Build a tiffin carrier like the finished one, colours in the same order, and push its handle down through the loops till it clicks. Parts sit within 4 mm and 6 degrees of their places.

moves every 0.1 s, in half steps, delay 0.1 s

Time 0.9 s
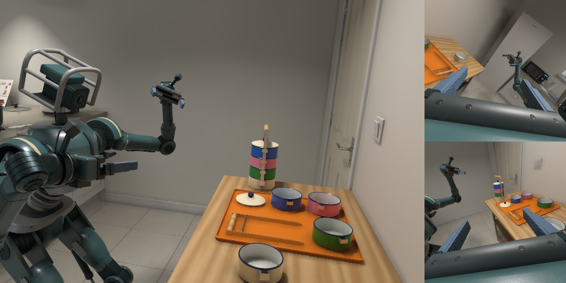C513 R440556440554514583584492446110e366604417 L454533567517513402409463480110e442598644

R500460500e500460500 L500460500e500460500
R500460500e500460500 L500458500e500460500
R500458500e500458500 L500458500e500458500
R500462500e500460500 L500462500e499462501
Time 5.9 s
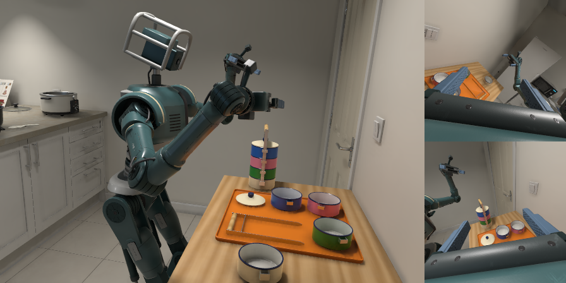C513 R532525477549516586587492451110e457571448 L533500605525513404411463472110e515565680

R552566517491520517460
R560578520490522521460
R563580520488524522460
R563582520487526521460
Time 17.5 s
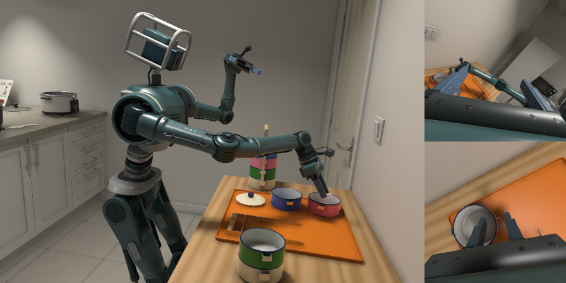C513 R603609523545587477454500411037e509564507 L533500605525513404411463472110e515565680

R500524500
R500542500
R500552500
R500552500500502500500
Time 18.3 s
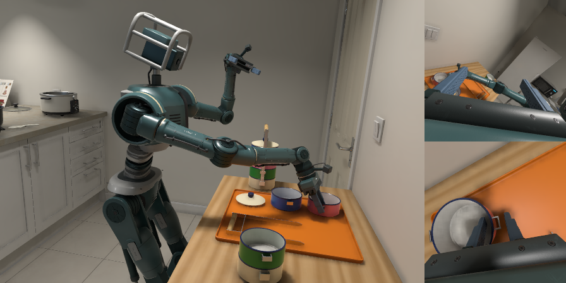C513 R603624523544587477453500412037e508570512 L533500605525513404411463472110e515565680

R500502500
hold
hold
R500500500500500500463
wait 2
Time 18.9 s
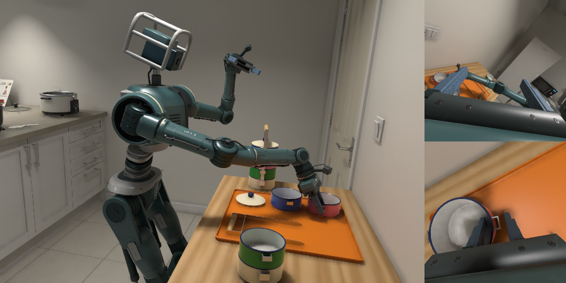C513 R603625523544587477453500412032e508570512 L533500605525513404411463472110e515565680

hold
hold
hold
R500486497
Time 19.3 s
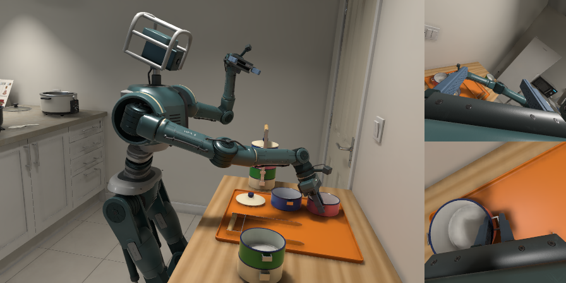C513 R603625523544587477453500412017e508570512 L533500605525513404411463472110e515565680

R499464496
R494444479500498500500
R484438454500494500500
R476442431503490500500
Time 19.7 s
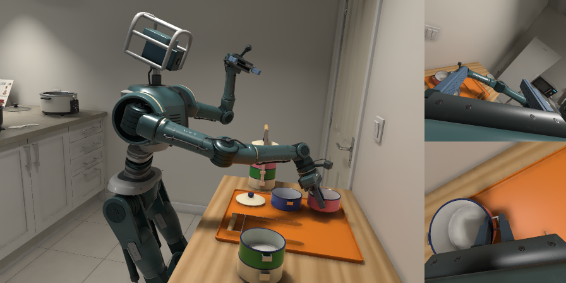C513 R602616520544587477454500411017e507568502 L533500605525513404411463472110e515565680

R473444419503490500500
R468448414500490500500
R465452417500488500500
R461460418500488500500
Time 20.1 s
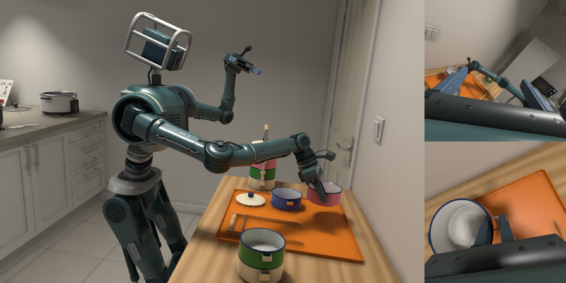C513 R596604502546587481462500408017e500566482 L533500605524513404411463472110e515565680

R457464417500490500500
R450470418501490501500
R446476422501488501500
R441482423500488500500
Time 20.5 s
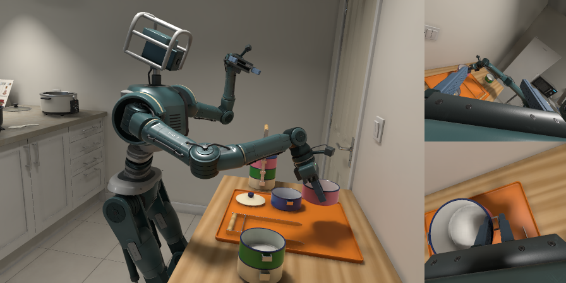C513 R586597485547587485470500405017e488565465 L533500605524513404411463472110e515565680

R437486425500490500500
R433490426501490499500
R428496427503488500500
R428498427501488501500
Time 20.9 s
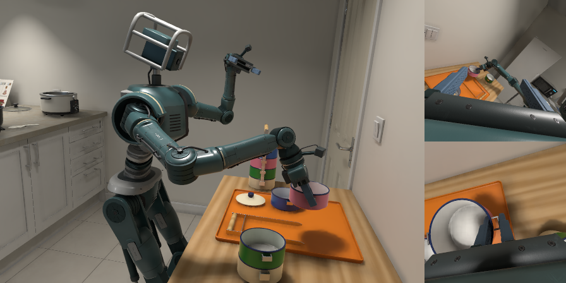C513 R571594468549586490479501402017e471564452 L533500605524513404411463472110e515565680

R426500427500490500500
R424500429500490500500
R426498427500488500500
R426500427501488501500
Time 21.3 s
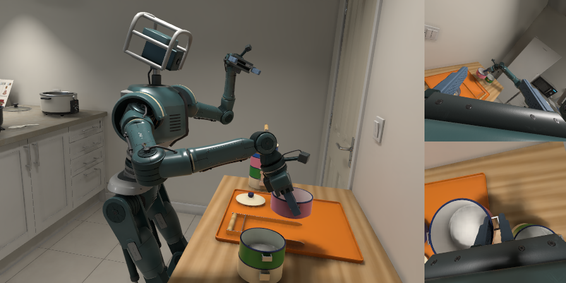C513 R555594452550586494487501401017e452561444 L533500605524513404411463472110e515565680

R424500426501490501500
R426498427500490500500
R428498430500490500500
R438500440500490500500
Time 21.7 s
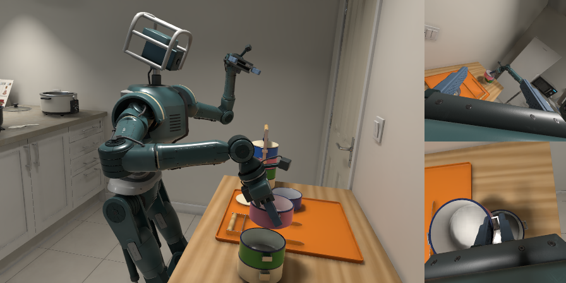C513 R539594436550587499496501400017e434554441 L533500604524513404411463472110e515565680

R454500458
R474500475500498500500
hold
R499498499
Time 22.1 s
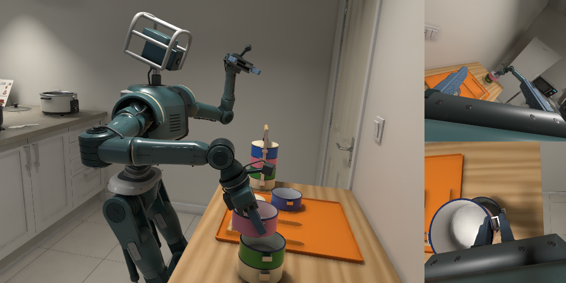C513 R530594428550586500500500400017e428550441 L533500605524513404411463472110e515565680

R500498500
hold
R501502499
R509504495503500500500
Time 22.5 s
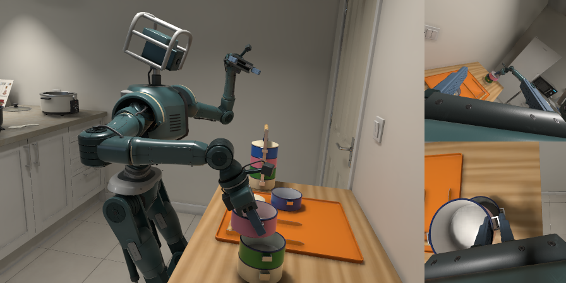C513 R530594428550586500500500400017e428550441 L533500605525513404411463472110e515565680

R517510489503502500500
R526514484
R524516485500504500500
R516516491
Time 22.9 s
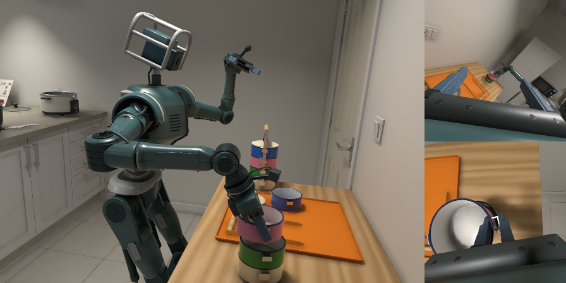C513 R535597425550587500498502400017e434554441 L533500604525513404411463472110e515565680

R507514496
R503514497500500497500
R500512500
R499510501
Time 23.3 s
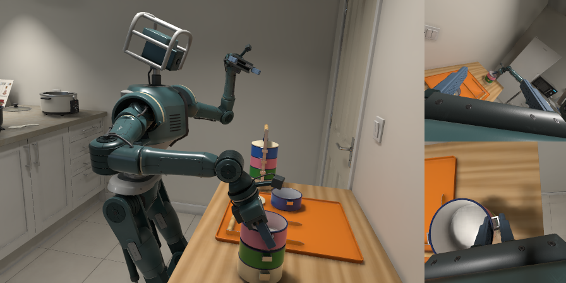C513 R536601424551586500498501400017e434555441 L533500604525513404411463472110e515565680

hold
R500502500
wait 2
R501502501500500500517
hold
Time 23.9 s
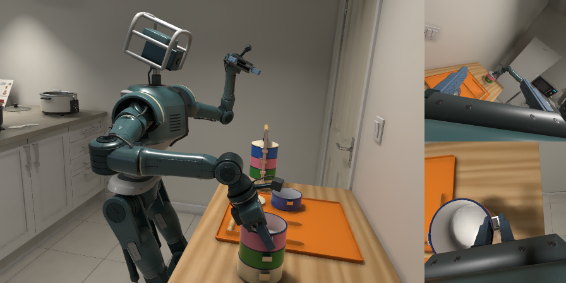C513 R536601424551586500498501400017e434555441 L533500605525513404411463472110e515565680

hold
hold
hold
hold
R499490499
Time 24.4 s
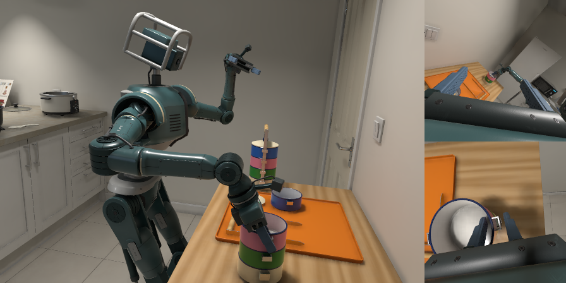C513 R536602424551586500498501400034e434555441 L533500605525513404411463472110e515565680

R499472499
R501448501
R503424506
R508420520500500500503
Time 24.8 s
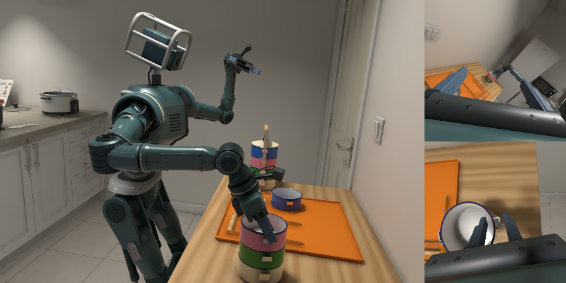C513 R536591425551586500498501400034e435554441 L533500605525513404411463472110e515565680

R517438541
R525462564
R532486583
R537502597500502500500
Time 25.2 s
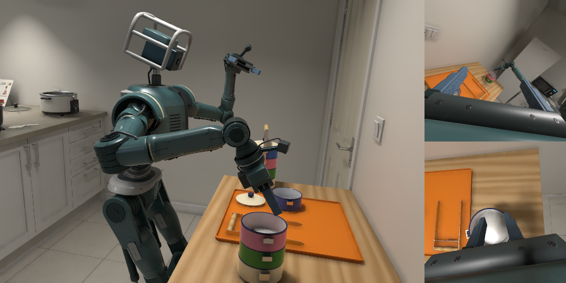C513 R541582438551586500498501400037e440555441 L533500605525513404411463472110e515565680

R537508600
R538512601
R537518597
R537522597
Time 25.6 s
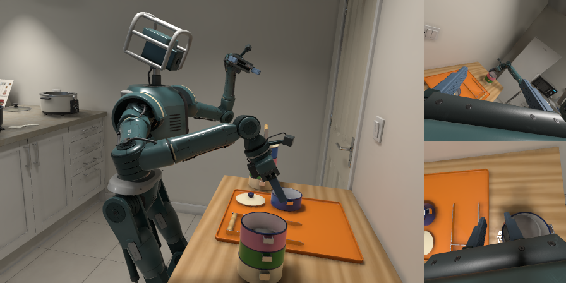C513 R549584460551586499497501400037e451559443 L533500605525513404411463472110e515565680

R537526597
R536530599
R534534597
R534536594
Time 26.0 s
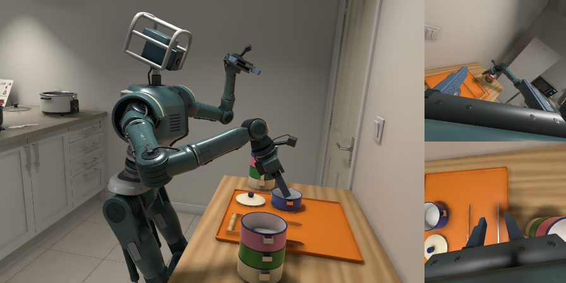C513 R557590481551586499496501400037e465565449 L533500605525513404411463472110e515565680

R536536596
R536534596
R536536596e565516551
R534536594
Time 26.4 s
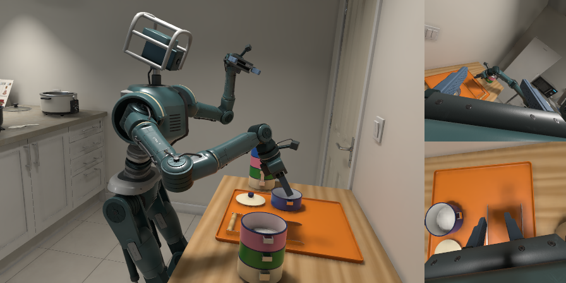C513 R565598502550586499496501400037e479571459 L533500605525513404411463472110e515565680

R534534594500502500500
R536534596
R536532593
R529528580
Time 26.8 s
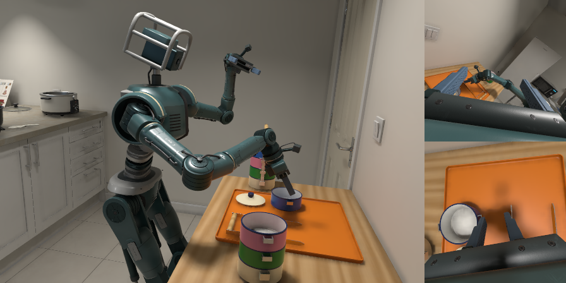C513 R573606523550587498495500400037e491575474 L533500605525513404411463472110e515565680

R520520556
R512512533
hold
hold
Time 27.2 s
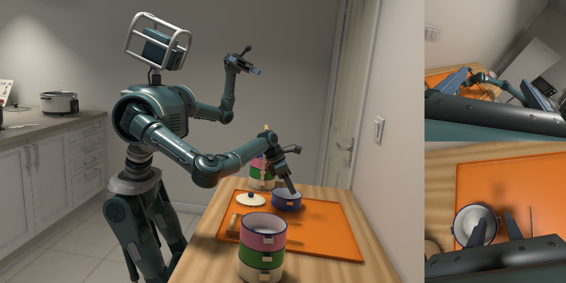C513 R576609531550586498495500400037e495576480 L533500605525513404411463472110e515565680

hold
hold
R500510500
R500524500
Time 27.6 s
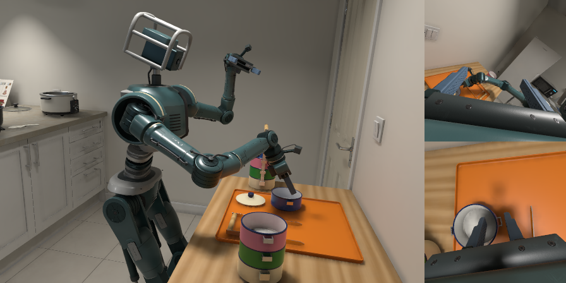C513 R576610531550586498495500400037e495576480 L533500605525513404411463472110e515565680

R500540497
R500550497
R500552497
R501542499
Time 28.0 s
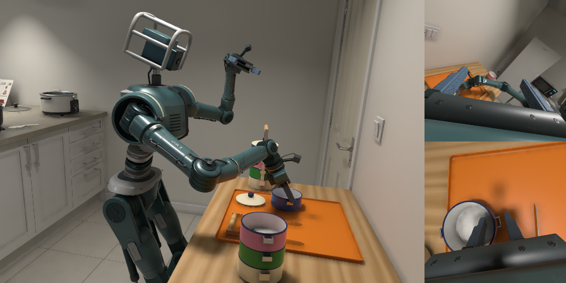C513 R576620530550586498495500400037e493580481 L533500605525513404411463472110e515565680

R500530500
R500518500
R500508500500502500500
hold
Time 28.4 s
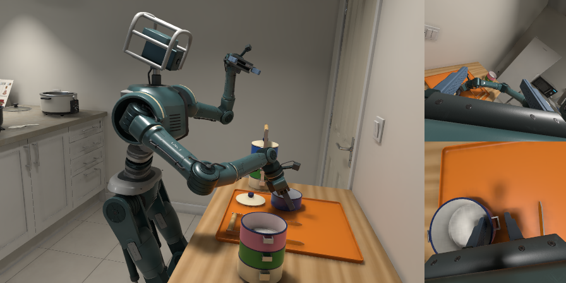C513 R576624530550586498495501400037e493582481 L533500605525513404411463472110e515565680

hold
hold
R500500500500500500463
hold
hold
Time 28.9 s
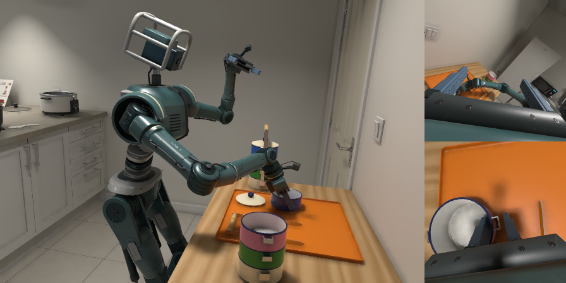C513 R576624530550586498494500400023e493582481 L533500605525513404411463472110e515565680

hold
hold
hold
R499486499
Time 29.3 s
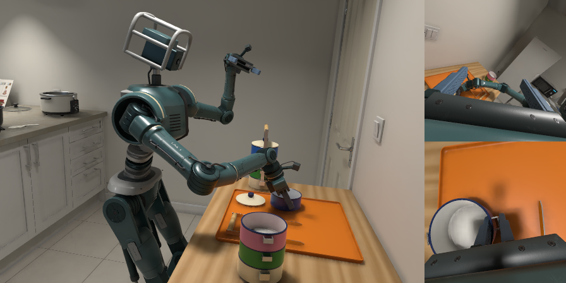C513 R576624530550586497494500400017e493582481 L533500605525513404411463472110e515565680

R499462496
R492442477
R479436454
R468438431500498500500
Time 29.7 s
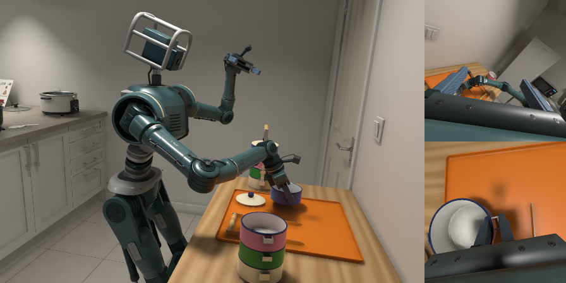C513 R574614525550586497494500400017e491578476 L533500605525513404411463472110e515565680

R465440420
R464440416
R463442417
R463444417501498501500
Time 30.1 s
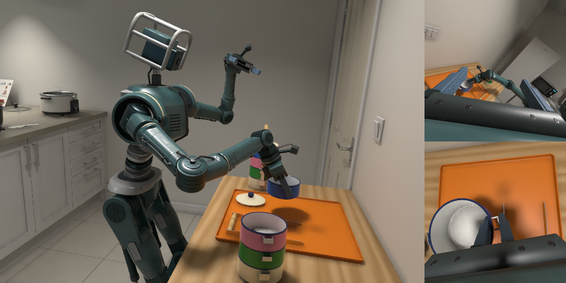C513 R566601508550586498496500400017e482572462 L533500605524513404411463472110e515565680

R464444416
R464446416
R463452414
R461460413500498500500
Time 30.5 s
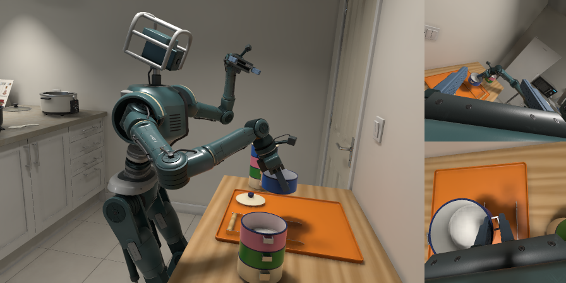C513 R557590489550587499497500400017e469565451 L533500605524513404411463472110e515565680

R461466413
R460472411
R460478408
R459484404500500500500
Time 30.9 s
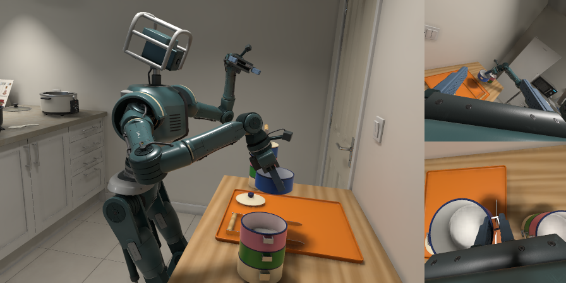C513 R549583469550587499498500400017e454560444 L533500605524513404411463472110e515565680

R457490405501498499500
R456494401
R456496401
R456498404
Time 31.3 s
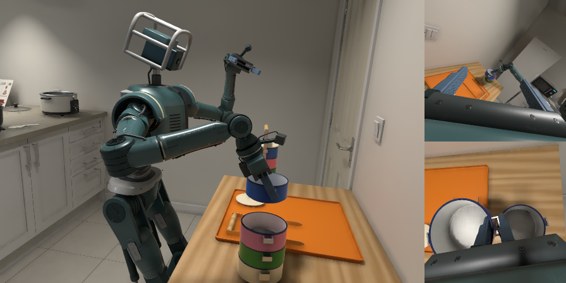C513 R539582448551586501499501400017e439554441 L533500604524513404411463472110e515565680

R457500405499500501500
R464498418
R475498441
R485500467500500500500
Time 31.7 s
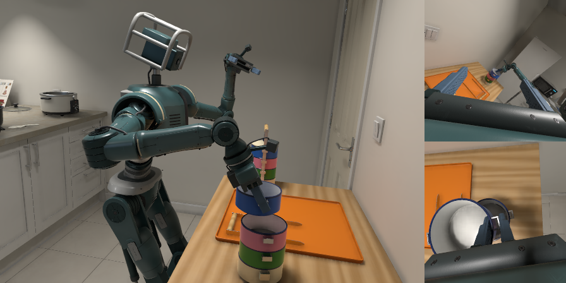C513 R531582430550586500500501400017e431550441 L533500604525513404411463472110e515565680

R495500489
hold
hold
R504502496
R510508490
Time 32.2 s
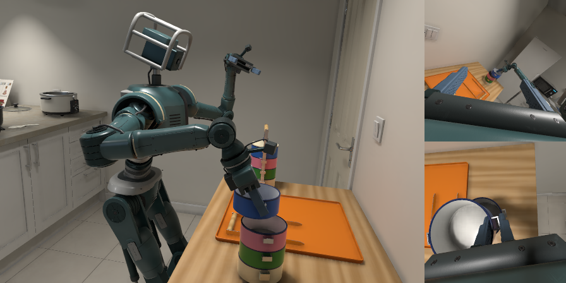C513 R531582429550586500500500400017e430550441 L533500605525513404411463472110e515565680

R517514483501502499500
R522518479501504499500
R517518483
R512516492
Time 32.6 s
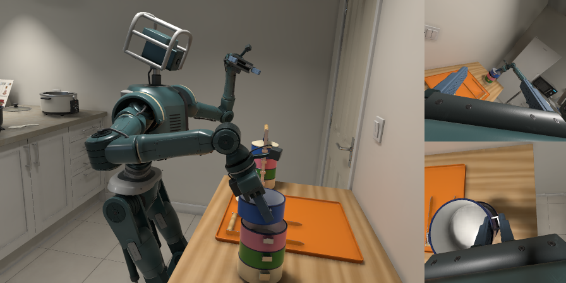C513 R535585425551586500498501400017e435553441 L533500604525513404411463472110e515565680

R504514496
R501514499
R500512500
R499508501
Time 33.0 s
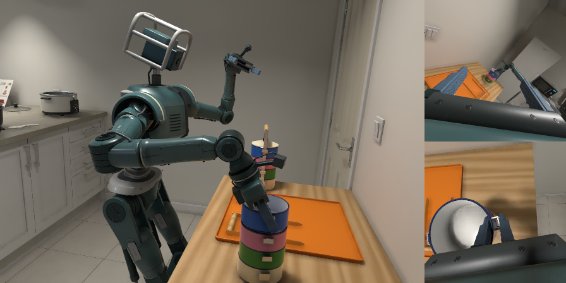C513 R536589424551586500498501400017e435554441 L533500605525513404411463472110e515565680

hold
hold
hold
R500502500500502500517
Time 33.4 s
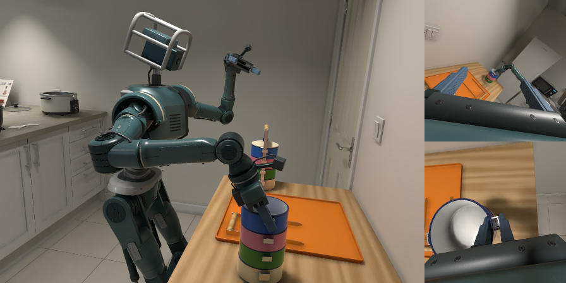C513 R535589424551586500498501400017e435554441 L533500605525513404411463472110e515565680

hold
R500502500500500500500
hold
R500492500
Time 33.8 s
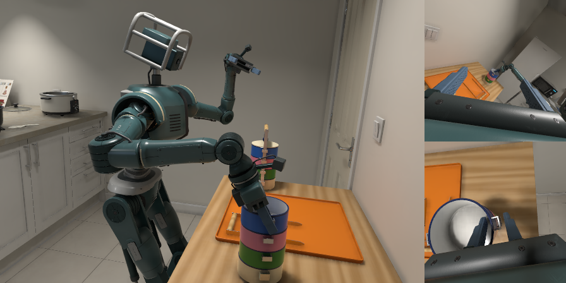C513 R535590424551586499498501400034e435554441 L533500605525513404411463472110e515565680

R500476500
R501454499
R501432499
R500430500
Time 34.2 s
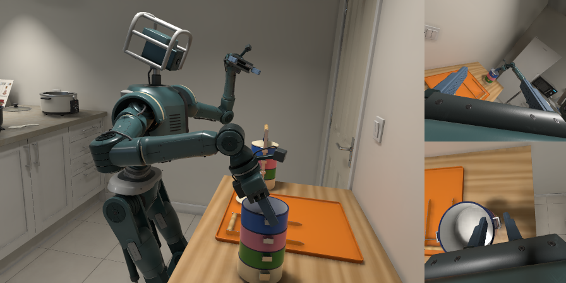C513 R536580424551586500498501400034e437553441 L533500605525513404411463472110e515565680

R500446500
R500468500
hold
R500498500
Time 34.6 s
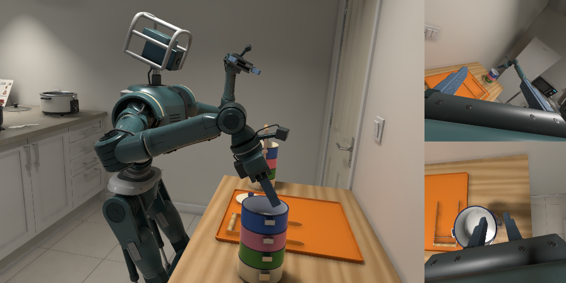C513 R535572424551586500498501400034e439553441 L533500605525513404411463472110e515565680

hold
hold
B496501500
B486505500
B472511499
